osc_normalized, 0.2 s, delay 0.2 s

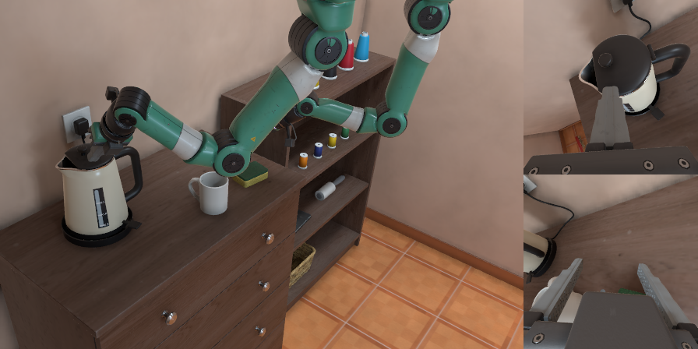R 345 116 120, 60 55 -59, 21 -81 -55, 80. L 313 573 249, 65 10 -75, -15 -96 -25, 0. Base. Camera -694 1010 902, 60 -58 -55, -67 -74 5

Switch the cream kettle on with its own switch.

[0.000, 0.000, 0.000, 0.000, 0.000, 0.000, -1.00, -0.016, -0.107, -0.271, -0.085, 0.030, 0.029, 0.99, 0.000, 0.000, 0.000]
